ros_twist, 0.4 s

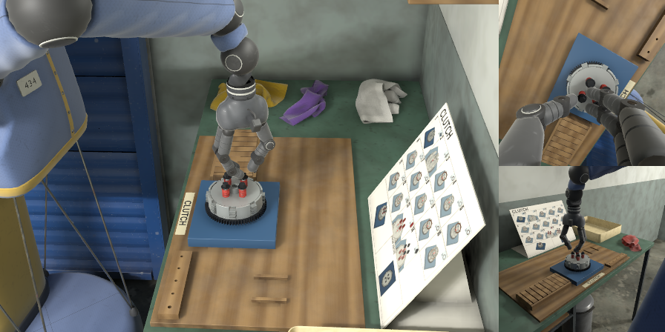R 675 -84 946, 0 0 -100, -82 -57 0, 13, tips 0 -18 177, 15 17 178, -15 17 178. Base. Camera 1049 -1318 1805, -23 80 -56, 96 26 -3

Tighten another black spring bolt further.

twist: {linear: {x: -0.007, y: 0.020, z: -0.001}, angular: {x: -0.01, y: -0.02, z: 1.83}}
gripper: {position: 0.013}
thumb: {thumb_x: 0.000, thumb_y: 0.000, thumb_z: 0.000}
index: {index_x: 0.000, index_y: 0.000, index_z: 0.000}
middle: {middle_x: 0.000, middle_y: 0.000, middle_z: 0.000}
cmd_vel: {linear: {x: 0.000, y: 0.000}, angular: {z: 0.000}}
